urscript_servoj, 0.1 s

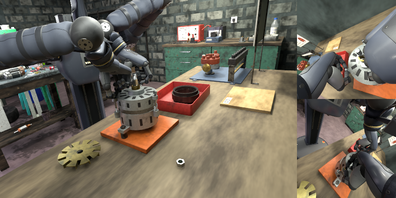R joints 95 35 -88 83 129 -86 -75, 501 -105 142, 0 -1 -100, -56 83 -1, 1, tips 17 35 106, 18 59 108, 7 44 74, -10 40 66, -21 39 60. L joints 120 6 -110 106 92 -96 141, 461 15 143, 0 0 -100, -67 -74 0, 0, tips 18 -36 106, 18 -58 108, 6 -44 74, -10 -40 66, -21 -40 59. Torso joints 607. Camera 1002 -344 345, -75 55 -37, 62 78 -9
servoj([1.6495, 0.6105, -1.5351, 1.4495, 2.2433, -1.5002, -1.3171]) # right
rq_move(252) # right
set_thumb([0.017, 0.035, 0.106]) # right
set_index([0.018, 0.059, 0.108]) # right
set_middle([0.007, 0.044, 0.074]) # right
set_ring([-0.010, 0.040, 0.066]) # right
set_little([-0.021, 0.039, 0.060]) # right
servoj([2.0936, 0.0998, -1.9194, 1.8454, 1.6110, -1.6819, 2.4613]) # left
rq_move(255) # left
set_thumb([0.018, -0.036, 0.106]) # left
set_index([0.018, -0.058, 0.108]) # left
set_middle([0.006, -0.044, 0.074]) # left
set_ring([-0.010, -0.040, 0.066]) # left
set_little([-0.021, -0.040, 0.059]) # left
set_torso([0.607])

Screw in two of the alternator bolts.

servoj([1.6779, 0.7612, -1.5683, 1.6624, 2.1277, -1.1951, -0.8684]) # right
rq_move(255) # right
set_thumb([0.018, 0.043, 0.102]) # right
set_index([0.020, 0.049, 0.102]) # right
set_middle([0.007, 0.044, 0.071]) # right
set_ring([-0.010, 0.040, 0.063]) # right
set_little([-0.021, 0.039, 0.057]) # right
servoj([2.1027, 0.2359, -1.9144, 2.0229, 1.3941, -1.4957, 2.1251]) # left
set_thumb([0.019, -0.045, 0.100]) # left
set_index([0.020, -0.047, 0.101]) # left
set_middle([0.006, -0.043, 0.071]) # left
set_ring([-0.010, -0.040, 0.063]) # left
set_little([-0.021, -0.040, 0.057]) # left
set_torso([0.608])
